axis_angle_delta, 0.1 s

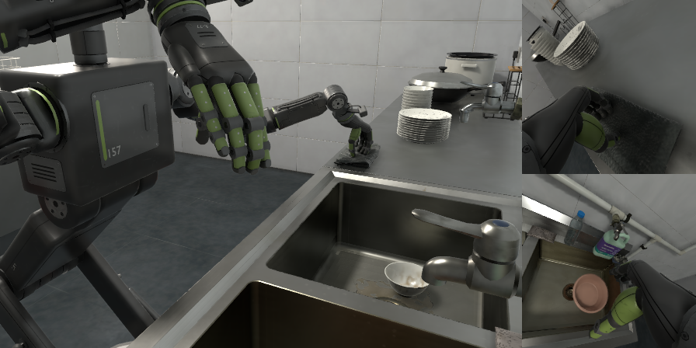R 459 -208 1109, 0 0 -100, 91 -42 0, 96, tips 15 -12 123, 21 106 124, 4 106 125, -13 107 122, -28 104 102. L 389 731 819, 1 2 -100, -50 -86 -3, 35, tips 14 -22 124, 21 -72 125, 4 -72 125, -13 -72 122, -28 -74 109. Camera 702 -600 1248, -43 83 -35, 89 45 -1

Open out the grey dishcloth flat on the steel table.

right position: 0.1 0.1 0.0; rotation: -0.05 1.00 -0.08 0.1
left position: 1.3 0.6 0.7; rotation: -0.21 0.35 -0.91 0.1; gripper: 3.5; thumb: 0.1 0.0 0.0; index: 0.0 0.0 0.0; middle: 0.0 0.0 0.0; ring: 0.0 0.0 0.0; little: 0.0 0.0 0.0
